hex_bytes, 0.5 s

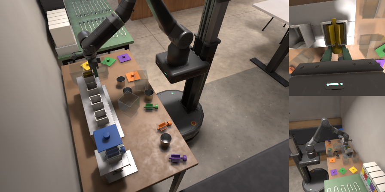R -303 733 813, 1 100 -2, -38 2 93, 28. Base. Camera 912, -1 76 65, 100 1 0

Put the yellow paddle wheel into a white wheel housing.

8048128D88007FA7E3D98800800800
